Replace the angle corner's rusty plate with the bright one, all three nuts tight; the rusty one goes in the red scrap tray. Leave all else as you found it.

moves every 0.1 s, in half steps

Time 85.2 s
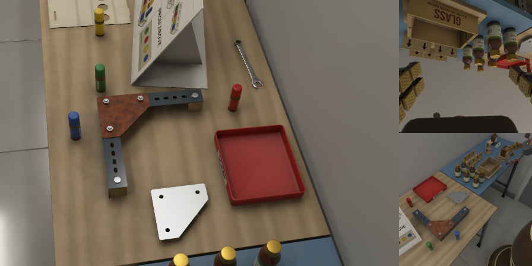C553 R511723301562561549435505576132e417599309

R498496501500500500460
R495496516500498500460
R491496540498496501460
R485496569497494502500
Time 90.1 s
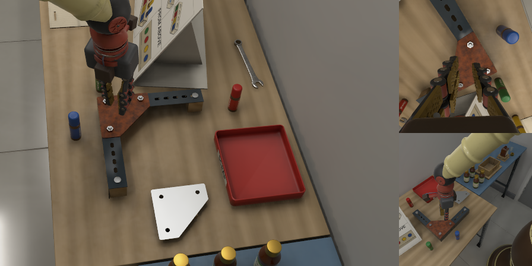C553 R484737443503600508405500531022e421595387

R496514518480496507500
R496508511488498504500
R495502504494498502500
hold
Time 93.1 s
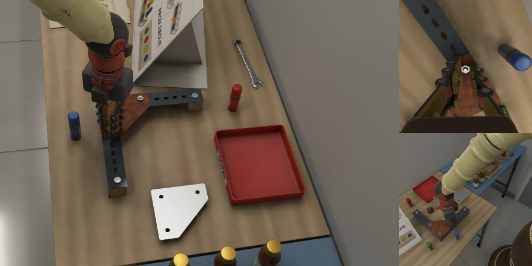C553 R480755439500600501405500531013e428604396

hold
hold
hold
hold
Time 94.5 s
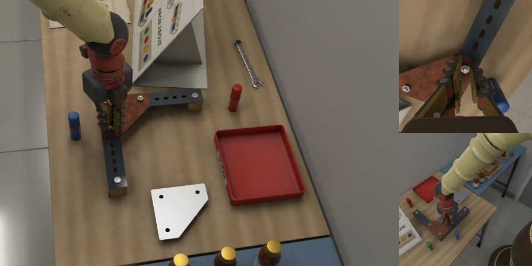C553 R480755439500600500430500428011e428604396

R500496500499398498500
R500496500502398499500
R500496500502396499500
R498496501500396497500
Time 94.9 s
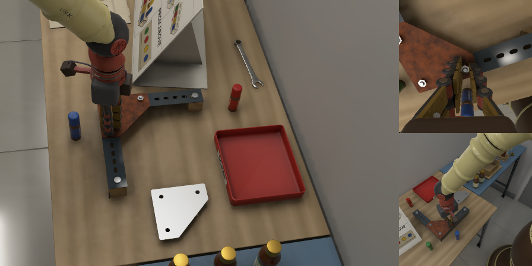C553 R480755439500600500491500400011e428605396

R498496501500396497500
R498496501499396498500
R498496501499398498500
R497496500499398498500
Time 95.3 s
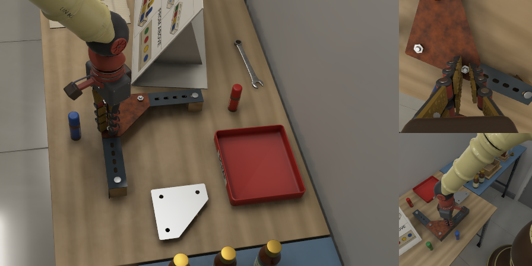C553 R480755439500600500572500430011e428605396

R497496500502396499500
R497496500502396499500
R497496500499398498500
R497496500499398498500
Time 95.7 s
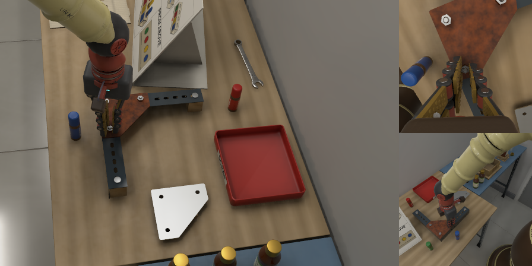C553 R481755439500600500600500501011e428605395

R497496500499396498500
R497496500500396500500
R497496500502398499500
R497496500500398497500
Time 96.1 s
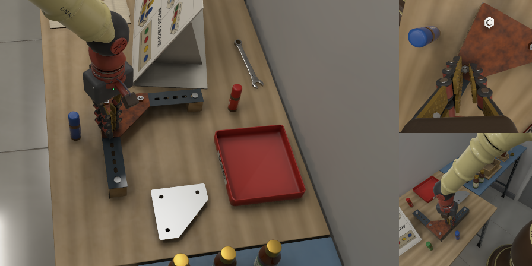C553 R480755439500600500570500572011e428605395

R497498500500396497500
R499498498499396498500
R499498498500398500500
R499498498500398500500
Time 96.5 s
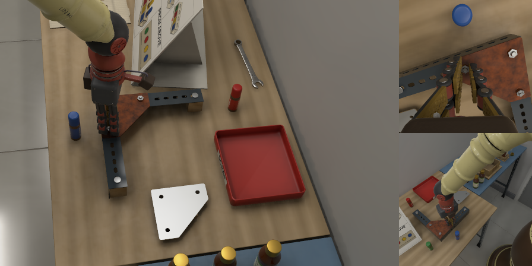C553 R480755440500600500499500600011e428605395

R499498498499404498510
R499498498500440497509
R499498498502478499500
hold
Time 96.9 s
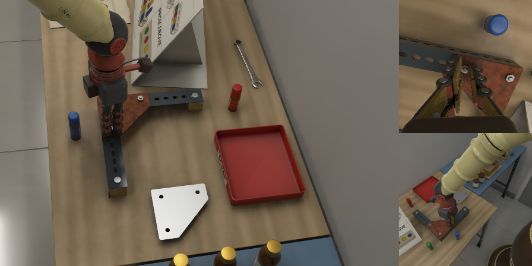C553 R480755439500600500453500589013e427605395

hold
hold
R496496498500508500500
R496496498500546500500
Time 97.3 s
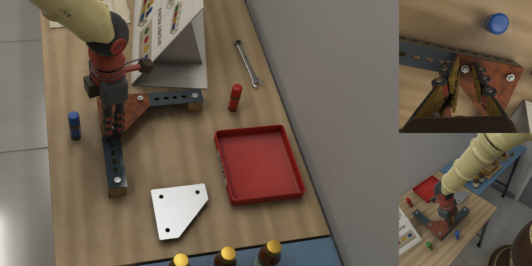C553 R480755440500600500456500590020e427605395

R499496498500584500500
R499496498500602500500
R499496498500604500500
R497496500500604500500
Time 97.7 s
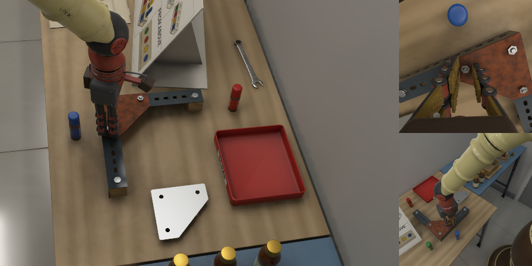C553 R481755439500600500524500597020e427605395

R497496500503606500500
R499496498503606500500
R498496497500604500500
R499496498500604500500
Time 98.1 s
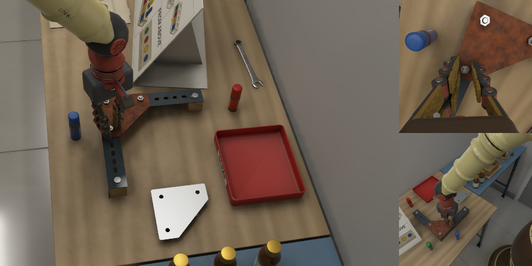C553 R481755439500600501581499558020e427605395

R497496500501604502500
R496496498501604502500
R498496497501606502500
R499496498500606500500
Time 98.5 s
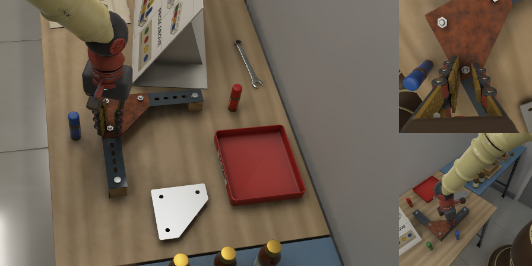C553 R480755439500600501596500473020e427605395

R499496498500604500500
R497498500501604502500
R496498498501604502500
R498496497501606502500
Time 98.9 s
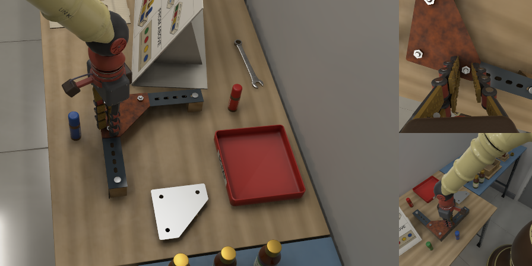C553 R480755440500600500557500418020e427605395

R499496498500606500500
R497496500500604500500
R497496500501604502500
R499496498503604500500
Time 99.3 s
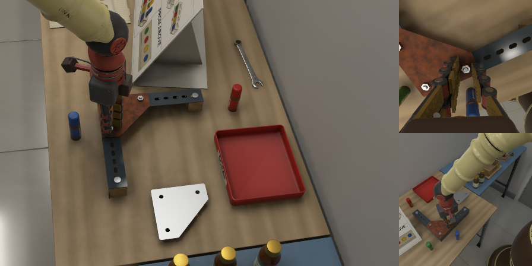C553 R480755440500600500471500404020e427606395

R499496498500604500500
R497496500500606500500
R497496500500606500500
R499496498500604500500
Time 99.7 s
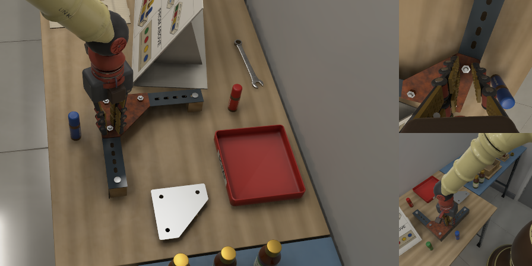C553 R480755440500600500411500454020e427606395

R499496498503598500480
R498496497502566499500
R496496498500530500500
R497496500500510500500
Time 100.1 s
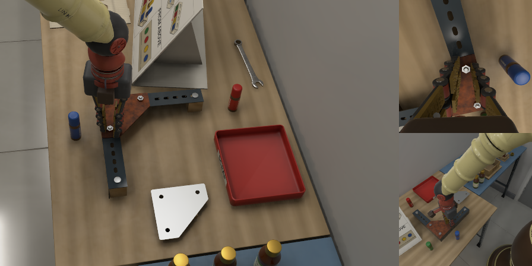C553 R480755439500600500400500503015e427606395

hold
R499498498
hold
hold
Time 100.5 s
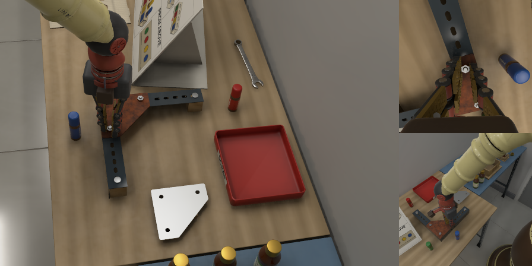C553 R480755440500600500400500505012e427606395

hold
R499498498500456500500
R499496498499410498500
R499496498499394498500
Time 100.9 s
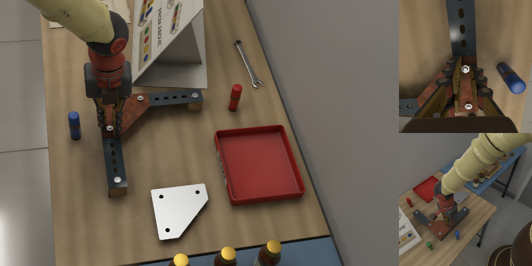C553 R480755440500600500404500472012e427606395

R499496498499394498500
R499496498502394499500
R499496498500394500500
R499496498499394498500
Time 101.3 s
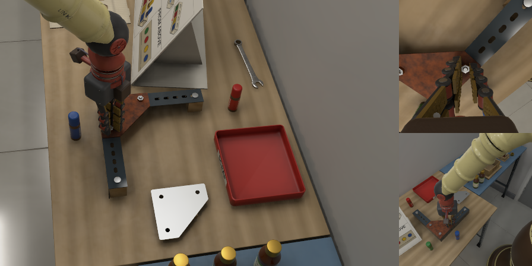C553 R480755439500600500454500411012e427606395

R500496500500394497500
R500496500500394497500
R500496500499394498500
R500496500499394498500
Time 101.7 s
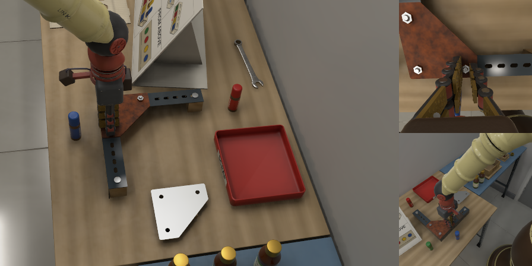C553 R480755439500600500532500405012e427606395

R500496500500394497500
R500496500500394497500
R500496500499394498500
R498496501499394498500
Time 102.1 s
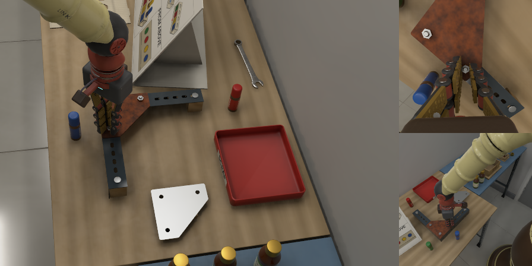C553 R480755439500600500586500449012e426606394

R498496501500394497500
R498496501502394499500
R498496501499396498500
R498496501499396498500
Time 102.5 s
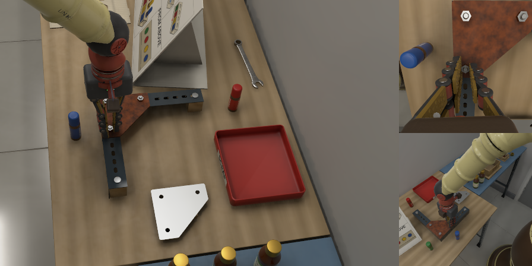C553 R480755439500600500593500536012e426606395

R497496500502394499500
R497496500502394499500
R497496500499394498500
R497496500499394498500
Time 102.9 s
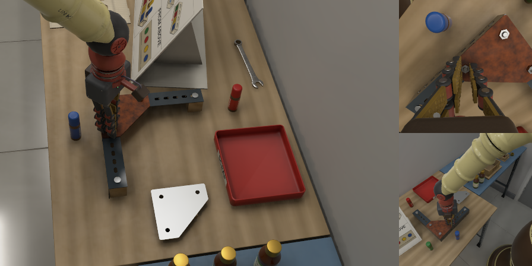C553 R480754439500600500548500588012e426606394

R497496500502394499500
R497498500502394499500
R497498500500402500510
R497498500500438500507
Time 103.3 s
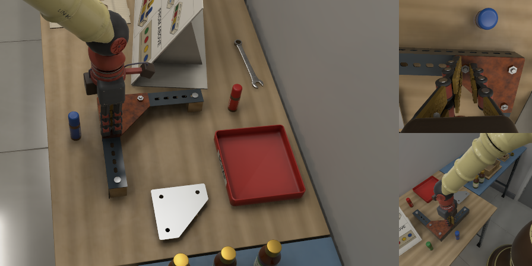C553 R480754439500600500463500593012e426606394

hold
hold
hold
hold
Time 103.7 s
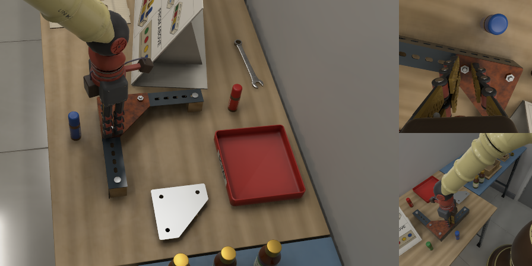C553 R480755440500600500454500589019e426606394

R498494497500508500500
R498494497500544500500
R499496498500582500500
R499498498500602500500
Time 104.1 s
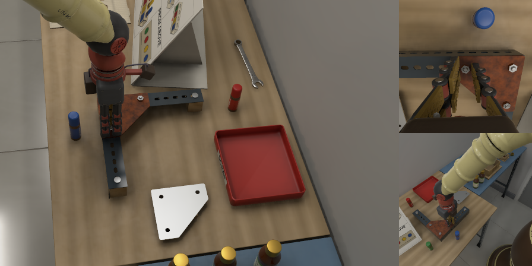C553 R480754439500600500476500597019e426606394

R497496500500606500500
R497496500502604499500
R499496498502604499500
R498496497501604502500
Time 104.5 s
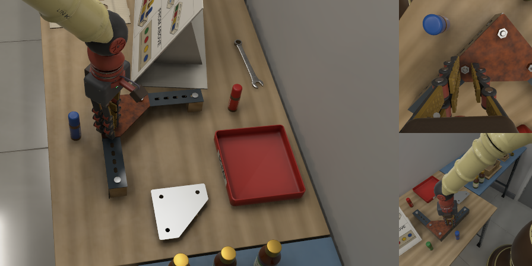C553 R480755439501600500560499580019e426606394

R499496498501606502500
R499498498500606500500
R497496500500604500500
R497496500501604502500
